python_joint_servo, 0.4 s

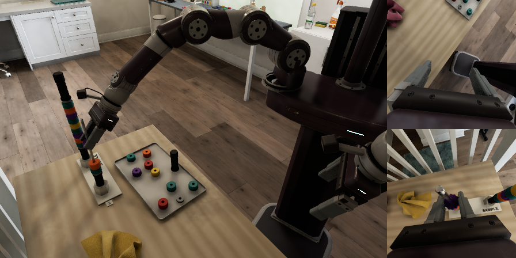R joints 44 56 19 58 67 19 95, 579 -593 244, 64 -20 -74, -31 -95 -1, 33. L joints -6 31 -3 117 37 42 77, 421 59 327, -5 -40 -92, -98 -16 12, 94. Torso joints 811. Base. Camera 873 60 763, -63 -49 -60, -61 79 0
right.servo_j([0.765, 0.986, 0.324, 1.010, 1.172, 0.334, 1.650])
right.gripper.move(0.033)
left.servo_j([-0.105, 0.546, -0.060, 2.045, 0.650, 0.725, 1.343])
left.gripper.move(0.094)
torso.move(0.811)
base.move(0.000, 0.000, 0.000)

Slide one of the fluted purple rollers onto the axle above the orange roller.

right.servo_j([0.764, 1.097, 0.427, 0.849, 1.328, 0.315, 1.487])
right.gripper.move(0.000)
left.servo_j([-0.104, 0.545, -0.060, 2.047, 0.651, 0.725, 1.340])
